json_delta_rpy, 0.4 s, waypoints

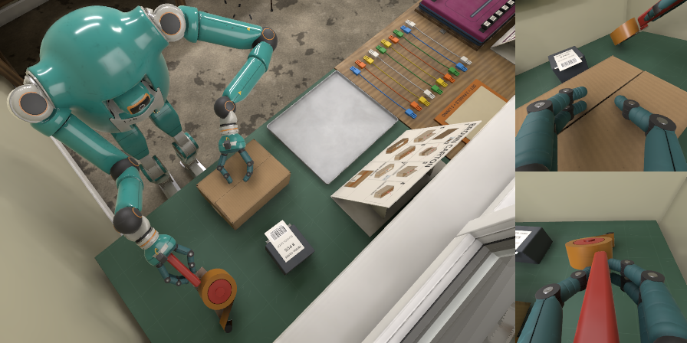R 698 -189 142, 79 11 -60, 13 -99 -2, 16, tips 0 -17 145, 12 16 146, -12 17 146. L 550 113 123, 76 -43 -49, -57 -80 -19, 39, tips 0 28 145, 12 -28 146, -12 -28 146. Base. Camera 896 -59 1096, -30 23 -93, 64 77 -2

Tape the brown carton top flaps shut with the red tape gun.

{"right": {"position": {"x": 0.0, "y": 0.0, "z": 45.0}, "rotation": {"roll": -1.7, "pitch": 18.1, "yaw": -0.3}, "grip": 0.01, "thumb": {"thumb_x": 0.0, "thumb_y": 18.2, "thumb_z": -8.1}, "index": {"index_x": 0.0, "index_y": -15.3, "index_z": -5.9}, "middle": {"middle_x": 0.0, "middle_y": -15.1, "middle_z": -5.8}}, "left": {"position": {"x": 0.6, "y": 0.6, "z": -5.3}, "rotation": {"roll": 0.4, "pitch": 0.6, "yaw": 0.3}, "grip": 0.32, "thumb": {"thumb_x": 0.0, "thumb_y": 3.0, "thumb_z": 1.0}, "index": {"index_x": 0.0, "index_y": -0.3, "index_z": 0.1}, "middle": {"middle_x": 0.0, "middle_y": 2.9, "middle_z": -0.2}}, "base": {"forward": 0.0, "left": -0.1, "turn_left": 0.0}}
